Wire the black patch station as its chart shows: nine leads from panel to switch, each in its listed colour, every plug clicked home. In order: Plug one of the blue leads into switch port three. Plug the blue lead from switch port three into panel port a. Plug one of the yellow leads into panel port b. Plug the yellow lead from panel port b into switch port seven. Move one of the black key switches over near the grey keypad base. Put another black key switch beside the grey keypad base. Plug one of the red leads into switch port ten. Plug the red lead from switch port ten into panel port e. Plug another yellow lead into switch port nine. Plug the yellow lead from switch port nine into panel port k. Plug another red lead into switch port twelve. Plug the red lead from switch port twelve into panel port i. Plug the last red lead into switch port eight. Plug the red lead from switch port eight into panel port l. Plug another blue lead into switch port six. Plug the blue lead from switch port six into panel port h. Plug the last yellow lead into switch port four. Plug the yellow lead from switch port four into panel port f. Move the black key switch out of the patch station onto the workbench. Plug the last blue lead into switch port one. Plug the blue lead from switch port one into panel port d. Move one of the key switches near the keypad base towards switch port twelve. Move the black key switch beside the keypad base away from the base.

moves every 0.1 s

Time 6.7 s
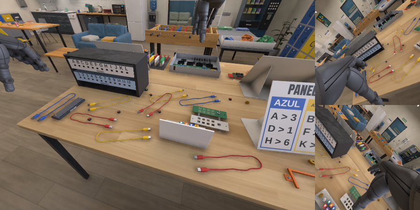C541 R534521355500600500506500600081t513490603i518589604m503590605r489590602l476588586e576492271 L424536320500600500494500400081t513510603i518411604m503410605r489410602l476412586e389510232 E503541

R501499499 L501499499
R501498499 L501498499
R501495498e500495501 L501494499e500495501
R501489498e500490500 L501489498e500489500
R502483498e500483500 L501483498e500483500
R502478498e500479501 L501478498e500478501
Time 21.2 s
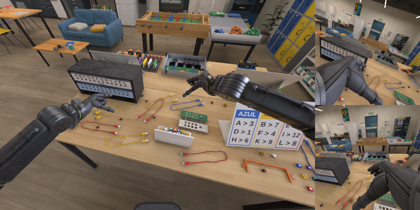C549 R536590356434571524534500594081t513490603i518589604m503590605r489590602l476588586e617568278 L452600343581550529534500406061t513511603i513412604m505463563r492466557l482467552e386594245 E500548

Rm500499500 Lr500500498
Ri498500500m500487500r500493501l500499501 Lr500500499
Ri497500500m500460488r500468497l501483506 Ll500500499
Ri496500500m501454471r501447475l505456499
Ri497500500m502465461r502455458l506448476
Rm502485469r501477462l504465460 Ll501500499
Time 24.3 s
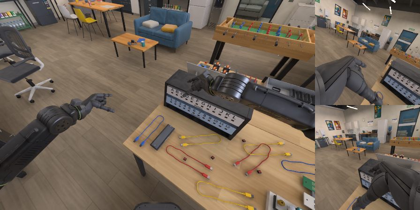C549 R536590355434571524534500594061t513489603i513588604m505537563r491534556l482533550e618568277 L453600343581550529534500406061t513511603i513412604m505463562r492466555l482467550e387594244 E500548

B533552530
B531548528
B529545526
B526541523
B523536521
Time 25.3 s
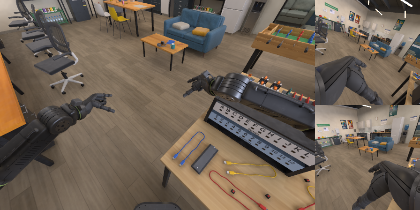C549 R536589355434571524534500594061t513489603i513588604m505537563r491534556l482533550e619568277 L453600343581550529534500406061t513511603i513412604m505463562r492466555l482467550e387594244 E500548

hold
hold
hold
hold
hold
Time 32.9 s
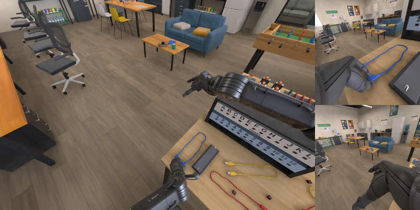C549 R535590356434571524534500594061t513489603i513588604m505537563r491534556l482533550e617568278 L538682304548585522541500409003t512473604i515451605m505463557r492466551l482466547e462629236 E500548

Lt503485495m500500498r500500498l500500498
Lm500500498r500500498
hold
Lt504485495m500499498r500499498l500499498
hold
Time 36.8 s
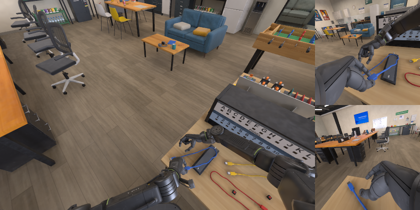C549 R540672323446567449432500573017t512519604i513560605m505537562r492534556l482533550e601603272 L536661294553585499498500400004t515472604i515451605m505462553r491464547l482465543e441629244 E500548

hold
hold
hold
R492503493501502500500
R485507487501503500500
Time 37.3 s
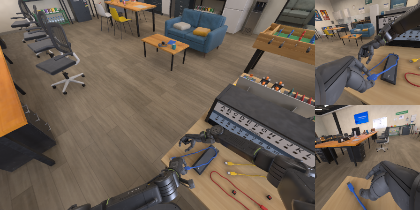C549 R539672323446567449432500573017t512519604i513560605m505537562r492534556l482533550e601603271 L536661294553585499498500400003t514472604i515451605m505462553r491464547l482465543e441629244 E500548

R479511481500505500500
R476514478500505500500e500508490
R477516479500505500500
R480516483500504500500
R486515488500503500500
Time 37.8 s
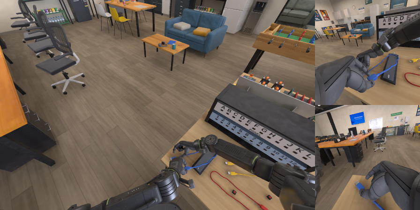C549 R530678315442567453437500578017t512519604i513560605m505537562r492534556l482533550e600606267 L536661294553585499498500400003t514472604i515451605m505462553r491464547l482465543e441629244 E500548

R492513493
R497509497
hold
R499501499
Rt501502500i500499500
Rt501504500i500496500
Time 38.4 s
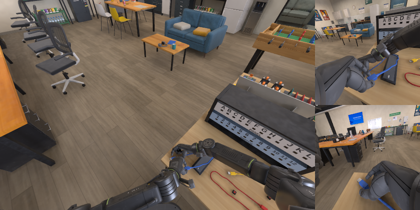C549 R528682313441567454438500579017t512519604i513560605m505537562r492534556l482533550e598609266 L536661294553585499499500400003t514472604i515451605m505462553r491464547l482465543e441629244 E500548

hold
Rt500504500i500496500
Ri500496500
Rt500503500i500496500
Rt500503500i500496500
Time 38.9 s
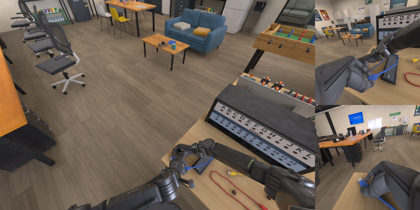C549 R528682313442567454438500579009t513524604i513554605m505537562r492534556l482533550e598609266 L536661294553585499499500400003t514472604i515451605m505462553r491464547l482465543e441629244 E500548

Rt500503500i500496500
Rt499503500i500496500
Rt500501500i500498500 Lt503485495
Rt501506498i501494498m500500499r500500499l500500499
Rt501510497i502490496m500500497r500500497l500500498
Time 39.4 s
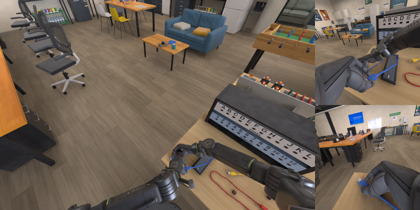C549 R528682314442567454438500579006t513526604i513552606m505537562r492534555l482533550e598609266 L536661294553585499499500400004t515473604i515451605m505462553r491464547l482465543e441629244 E500548

Rt501511497i502490496l501500498
Rt501511497i502489497m500500497l501500498
Ri501490497m500500497r500500498l501501498
Rr500500498
Rm500500497r500500498l500500498
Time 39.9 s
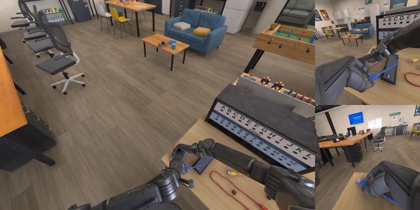C549 R528682313442567454438500579004t513527604i513550605m505537558r492534552l483533547e598609266 L536661294553585499499500400004t515473604i515451605m505462553r491464547l482465543e441629244 E500548

hold
Rm500500498r500500498l500500498
Rm500500498r500500498
hold
R500496499
R500493500m500501498r500501499l500501499
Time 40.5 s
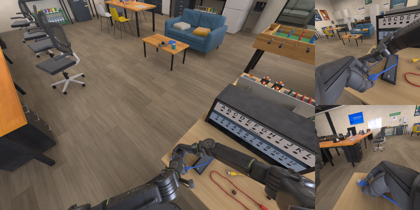C549 R528681313442567454438500579004t513527604i513550605m506537554r492534549l482533544e598608266 L536661294553585499498500400004t515473604i515451605m505462553r491464547l482465543e441629244 E500548

R500487500
R500483500
R501476500
R502472503t502510497r499501499l500501499 L499498499
R502474514 L500491500
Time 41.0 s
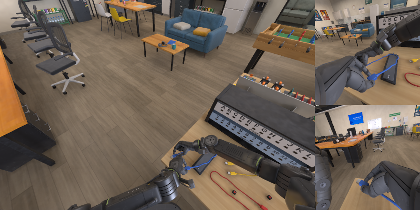C549 R529672315442567454438500579004t513527604i513550605m506538552r492535548l482535543e603604266 L536661294553585499498500400004t515473604i515451605m505462553r491464547l482465543e441629244 E500548

R502481528e496491518 L501481500500500499500
R503483542e487494526 L501469500
R504479549e484492530 L503460501500500497500
R508466545e493486525 L508452502500500495500
R512454532e507478517 L516450503500500492500
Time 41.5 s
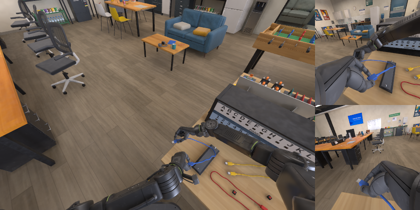C549 R531662332442567454438500579004t513527604i513550605m506538552r491535547l482535543e600600275 L539646294556583499499500400004t515473604i515451605m505462553r491464547l482465543e443628246 E500548

R514449504e526473498 L532462505500500487500
R515451477e539470482 L546476508500500484500
R520455461e543469471 L553482510500500484500
R526458462e540468469 L552479511500500486500e537494518
R532459480 L545477510500500489500e531490529
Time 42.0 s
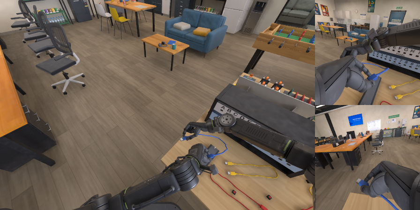C549 R540642324442568455439500579004t513527604i513550605m506538552r491535547l482535543e615587269 L559634299572569499499500400004t515473604i515451605m505462553r491464547l482465543e456628251 E500548

R536461499 L537478509500500491500e523488535
R535465512 L523486506500500494500e514490526
R531470515500501501500 L509493504e505494515
R525480513500508500500 L490497502500499499500e490498511
R521489510501517499500 L475498503500498499500e477499513
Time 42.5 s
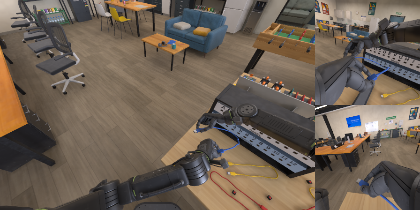C549 R554629328439567458443500582004t513527604i513550605m506538552r491535547l482535543e621578264 L565629301576565499499500400004t515473604i515451605m505462553r491464547l482465543e461624260 E500548

R519495508501524498500 L462498505500496499500e466500510
R519498509501528498500 L452499509500495500500e459501504
R520498510501530498500 L442498512500495500500e452500498
R520499511500531498500 L435498513500494500500e448501490
R520498511500532498500 L432498513500494500500
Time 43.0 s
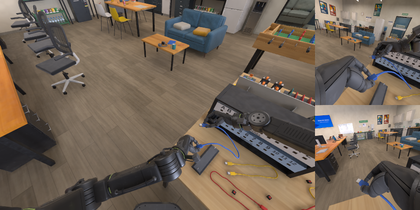C549 R563629335429570487483501599004t513527604i513550605m506538552r491535547l482535543e627571255 L542628307577564505507500400004t515473604i515451605m505462553r491464547l482465543e443625262 E500548

R519499510500531497500 L434499512500493500500
R516498508501527498500 L446499510
R512497506501521499500 L460499508501496500500
R509497505501517500500 L469499506501497500500
R509498505500516500500 L473499505500497500500e477492497
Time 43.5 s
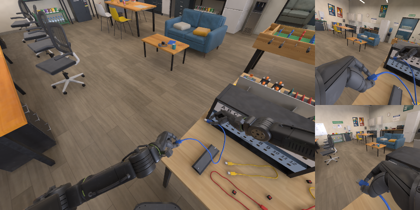C549 R570628339431571512518501598004t513527604i513550605m506538552r491535547l482535543e629565252 L522628311576564510514500401004t515473604i515451605m505462553r491464547l482465543e425622257 E500548

R513499507500521499500 L471499505500497500500e475490497
R516498510500527498500 L469499505500497500500e474489496
R518497512500530498500 L475499504500497500500e481492496
R517496512500531498500
R516497510500528498500
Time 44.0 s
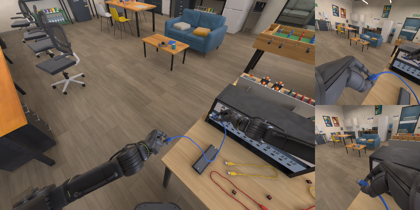C549 R578628344443573537555501584004t513527604i513550605m506538552r491535547l482535543e629570249 L513628313576564513517500401004t515473604i515451605m505462553r491464547l482465543e416619255 E500548

R515498509500525498500
R513498508500522499500
R510498507499519499500e495510509
R506498504500513499500
R502499501
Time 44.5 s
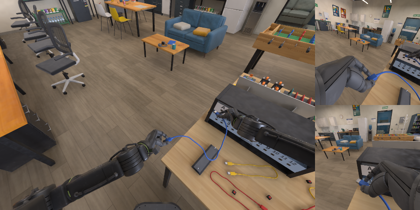C549 R583627348456574551576500565004t513527604i513550605m506538552r491535547l482535543e627575251 L513628313576564513517500402004t515473604i515451605m505462553r491464547l482465543e416619255 E500548

hold
hold
hold
R499499499
B501502498
B503507491
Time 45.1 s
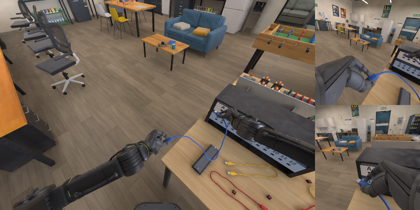C549 R583628348457574552577500564004t513527604i513550605m506538552r491535547l482535543e627576252 L512628313575564513517500402004t515473604i515451605m505462553r491464547l482465543e416619255 E500548

B508516480
B513525469
B517533459
L495500501 B521540450
B525546442
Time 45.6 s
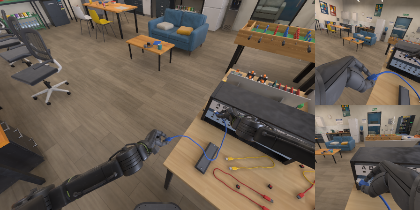C549 R583627348457574552577500564004t513527604i513550605m506538552r491535547l482535543e628576254 L512628314576564513517500402004t515473604i515451605m505462553r491464547l482465543e417618252 E500548

B528551435
B531555429
B533558425
B534559423
B534560423
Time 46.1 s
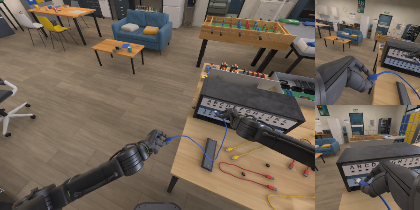C549 R583627348457574552577500564004t513527604i513550605m506538552r491535547l482535543e629576254 L513628314576564513517500402004t515473604i515451605m505462553r491464547l482465543e418619252 E500548

B533559424
B532557427
B530553431
B527549437
B524544444
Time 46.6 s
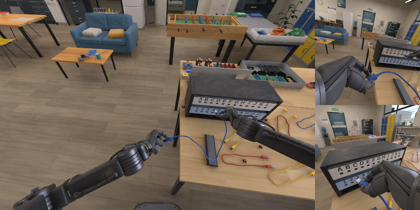C549 R583627348457574551577500564004t513527604i513550605m506538552r491535547l482535543e629576253 L513628313576564513517500402004t515473604i515451605m505462553r491464547l482465543e418619252 E500548

B520537453
B515529463
B510521473
B506513484
hold
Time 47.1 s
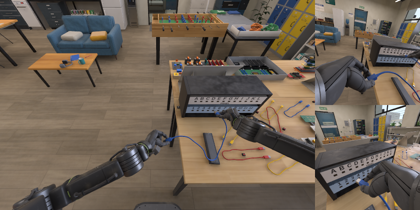C549 R584627348457574552577500564004t513527604i513550605m506538552r491535547l482535543e628575251 L513628313576564513517500401004t515473604i515451605m505462553r491464547l482465543e417619254 E500548

hold
B500500500
hold
hold
R497500500
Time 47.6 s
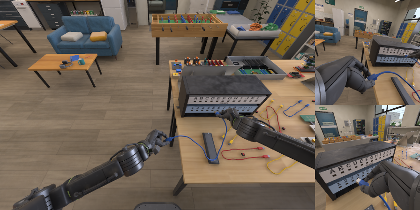C549 R583628348457574551577500564004t513527604i513550605m506538552r491535547l482535543e627576252 L512628313576564513517500402004t515473604i515451605m505462553r491464547l482465543e416619255 E500548

R497507503500504500500
R497517507501507501500
R496528514502512502500
R495537519502516501500
R493546524502520501500
